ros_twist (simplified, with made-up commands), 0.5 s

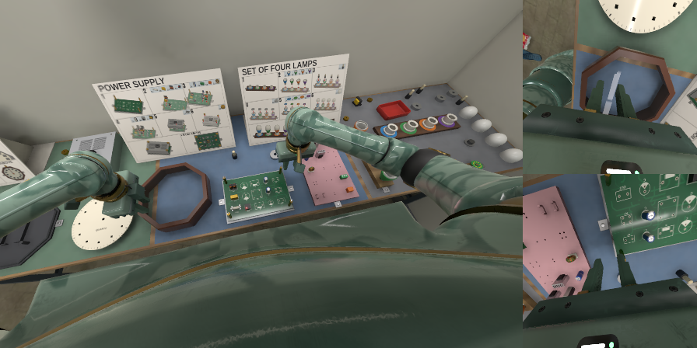R 383 -177 89, 0 1 -100, 0 100 1, 27. L 328 305 110, -1 1 -100, 100 1 -1, 23. Base. Camera 101 -13 628, 44 -9 -89, -21 -98 0

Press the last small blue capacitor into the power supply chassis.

right_twist: {linear: {x: 0.102, y: -0.177, z: -0.042}, angular: {x: 0.00, y: 0.00, z: 0.00}}
right_gripper: {position: 0.027}
left_twist: {linear: {x: 0.000, y: 0.000, z: 0.000}, angular: {x: 0.00, y: 0.00, z: 0.00}}
left_gripper: {position: 0.023}
cmd_vel: {linear: {x: 0.000, y: 0.000}, angular: {z: 0.000}}
